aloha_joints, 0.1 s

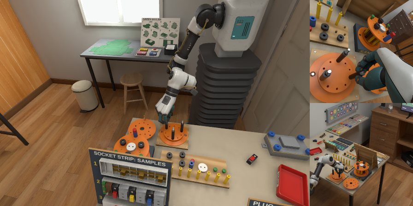R joints -4 25 118 0 -85 44, 403 -379 91, 0 0 -100, 81 -59 -1, 6, tips 15 36 124, 24 58 125, 6 57 125, -10 42 56, -22 42 51. Torso joints 387. Base. Camera 954 -385 685, -76 -7 -65, -6 100 -4
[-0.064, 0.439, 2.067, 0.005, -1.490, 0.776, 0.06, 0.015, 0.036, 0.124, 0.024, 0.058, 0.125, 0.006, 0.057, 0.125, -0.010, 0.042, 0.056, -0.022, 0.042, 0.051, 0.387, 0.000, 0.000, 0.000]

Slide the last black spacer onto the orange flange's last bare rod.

[-0.070, 0.428, 2.049, -0.007, -1.464, 0.774, 0.00, 0.016, 0.043, 0.122, 0.023, 0.053, 0.124, 0.006, 0.053, 0.123, -0.010, 0.042, 0.056, -0.021, 0.041, 0.051, 0.387, 0.000, 0.000, 0.000]
